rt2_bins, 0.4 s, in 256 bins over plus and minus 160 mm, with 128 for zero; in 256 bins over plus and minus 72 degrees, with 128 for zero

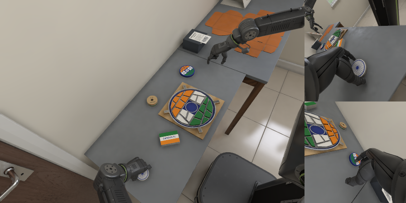R 464 -327 115, 0 0 -100, 87 49 0, 37, tips 13 6 104, 13 73 106, 5 37 62, -8 34 55, -18 33 50. L 474 301 14, -1 0 -100, 32 95 0, 42, tips 12 -2 105, 12 -76 106, 5 -37 62, -8 -34 55, -18 -33 50. Base. Camera 301 350 757, 39 -40 -83, -81 -58 -9

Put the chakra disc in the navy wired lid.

0 128 128 128 128 128 128 138 128 128 128 128 128 128 128 128 128 128 128 128 128 128 128 128 128 128 128 128 128 155 128 124 128 128 132 128 128 128 128 128 128 128 128 128 128 128 128 128
